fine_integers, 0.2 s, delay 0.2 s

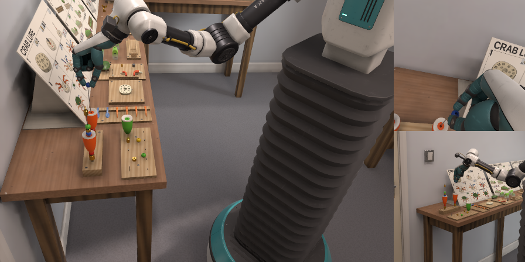R 560 -459 217, 21 15 -97, 57 -82 0, 1, tips 16 35 125, 16 59 126, 7 44 68, -10 42 60, -21 41 54. Base. Camera 949 247 691, -61 -49 -62, -69 72 10
56011,-45938,21675,-28948,-9148,-3816,90,1632,3535,12484,1608,5879,12575,674,4372,6754,-1028,4152,5968,-2140,4059,5407,0,0,0

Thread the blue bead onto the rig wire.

56485,-45585,21134,-28945,-9144,-3823,0,1532,4036,12283,1664,5299,12355,668,4369,6739,-1048,4176,5939,-2100,4054,5404,21,13,0
